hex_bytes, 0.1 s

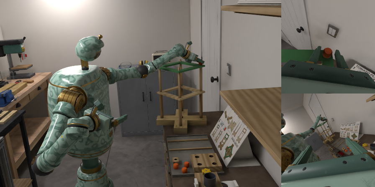R -144 424 1128, 52 7 85, 82 23 -52, 110. L 401 426 2061, 79 50 35, 40 1 -92, 46. Base. Camera 911, -2 30 95, 100 7 0

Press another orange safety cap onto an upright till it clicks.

80080080080080080000082D83A720800800800956800800800
